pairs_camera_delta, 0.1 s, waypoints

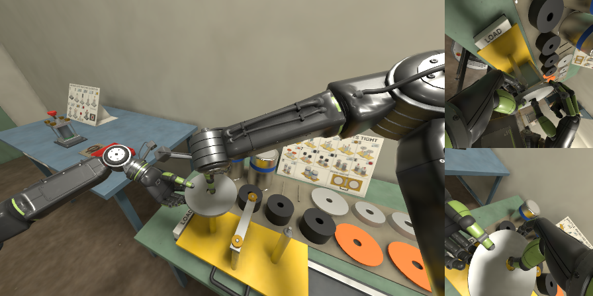R -28 100 463, 0 80 60, 8 -60 80, 56, tips 15 11 125, 23 83 125, 6 82 125, -10 43 56, -22 42 51. L -94 121 440, 96 7 -28, -11 -82 -56, 4, tips 17 -36 124, 28 -55 125, 4 -56 124, -12 -55 122, -28 -54 109. Base. Head 0 34. Camera 618, 0 -82 -57

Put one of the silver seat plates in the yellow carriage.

R: position x=+0 y=+0 z=-1 rotation rx=-0.5 ry=-0.2 rz=-0.3 grip=-1 thumb thumb_x=+0 thumb_y=-1 thumb_z=+0 index index_x=+0 index_y=+2 index_z=+0 middle middle_x=+0 middle_y=+2 middle_z=+0 ring ring_x=+0 ring_y=+0 ring_z=+0 little little_x=+1 little_y=+0 little_z=+1 | L: position x=+0 y=-1 z=+0 rotation rx=+0.1 ry=+0.0 rz=-0.2 grip=-4 thumb thumb_x=+3 thumb_y=-35 thumb_z=-18 index index_x=-8 index_y=+18 index_z=-9 middle middle_x=+0 middle_y=+7 middle_z=-4 ring ring_x=+0 ring_y=+5 ring_z=-2 little little_x=+0 little_y=+0 little_z=+0 | base forward=+0 left=+0 turn_left=+0.1 | head pan=+1.0 tilt=+0.1
